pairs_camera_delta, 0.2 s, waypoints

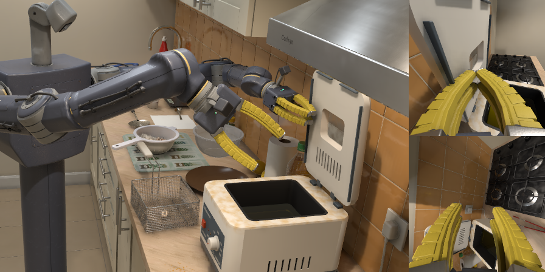R 123 27 1013, 77 62 14, -64 77 6, 61. L 305 -51 1469, 59 51 -63, -78 17 -60, 0. Camera 873, 8 -93 -36

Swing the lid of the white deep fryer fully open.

R: position x=+0 y=+0 z=-6 rotation rx=-0.7 ry=+0.7 rz=-0.7 grip=-1 | L: position x=+19 y=+1 z=+7 rotation rx=-1.0 ry=-1.2 rz=-1.3
